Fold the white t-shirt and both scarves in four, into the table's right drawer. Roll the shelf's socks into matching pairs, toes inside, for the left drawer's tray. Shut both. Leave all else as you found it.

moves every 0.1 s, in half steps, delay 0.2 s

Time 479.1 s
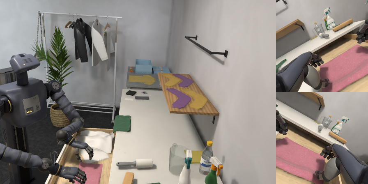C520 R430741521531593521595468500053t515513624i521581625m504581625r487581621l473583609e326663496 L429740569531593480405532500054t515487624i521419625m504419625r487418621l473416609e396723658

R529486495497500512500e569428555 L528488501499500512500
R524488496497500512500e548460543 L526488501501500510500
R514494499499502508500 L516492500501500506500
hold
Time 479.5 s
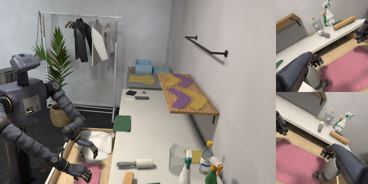C520 R436738521522596520597478501053t515513624i521581625m504581625r487581621l473583609e342647507 L436738569521596480402521500054t515488624i521419625m504419625r487418621l473416609e399720657

hold
hold
hold
hold
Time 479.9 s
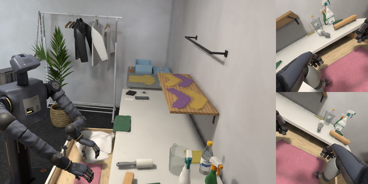C520 R437737520519596520598480500053t515513624i521581625m504581625r487581621l473583609e343646508 L437737569519596480402520500054t515488624i521419625m504419625r487418621l473416609e399720656

L502502500
R500502502
L500502502
R500500500
hold
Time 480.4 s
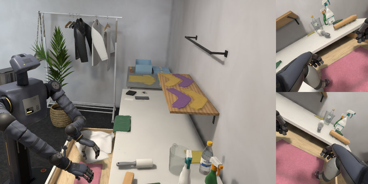C520 R437738521519596520598480500053t515513624i521581625m504581625r487581621l473583609e343647508 L437737569519596480402520500054t515488624i521419625m504419625r487418621l473416609e399720657

R500500500 L500500500
R494512499500500504500 L494512499499500506500
R488524501497500510500 L488526499501500510500e496502500
R488530501497500514500 L488532501503500512500
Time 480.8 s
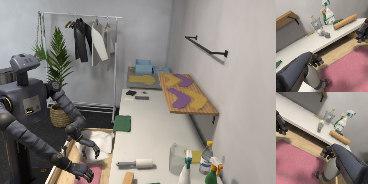C520 R437738520518596520598481500053t515513624i521581625m504581625r487581621l473583609e343647508 L437738569518596480402518500054t515488624i521419625m504419625r487418621l473416609e399720657

R490530501497500514500 L490530501503500512500
R490530501499500512500e502518500 L490528499503500512500
R492526501499500512500e502518500 L492524497501500512500
R494526499497500510500 L496524500501500510500
